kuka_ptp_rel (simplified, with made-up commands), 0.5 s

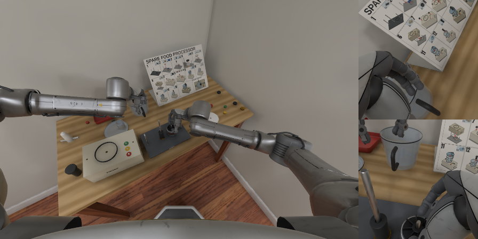R joints 40 32 -64 109 33 -55 69, 561 47 76, -23 40 -89, 93 36 -7, 22, tips 15 23 122, 17 74 124, 7 49 68, -11 47 60. L joints 65 62 -88 118 32 -60 86, 637 202 151, 0 1 -100, -100 9 0, 58, tips 13 -14 134, 26 -88 136, 7 -88 136, -11 -43 71. Torso joints 833. Base. Head 0 52. Camera 132 1 685, 62 0 -79, 0 -100 0

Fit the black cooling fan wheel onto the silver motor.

R: GRIP(28.0)
R: SET_thumb({thumb_x -1.1, thumb_y -8.5, thumb_z 1.0})
R: SET_index({index_x -1.1, index_y 10.6, index_z 1.1})
R: SET_middle({middle_x 0.0, middle_y -1.1, middle_z 4.0})
R: SET_ring({ring_x 0.0, ring_y -2.0, ring_z 4.1})
L: GRIP(57.9)
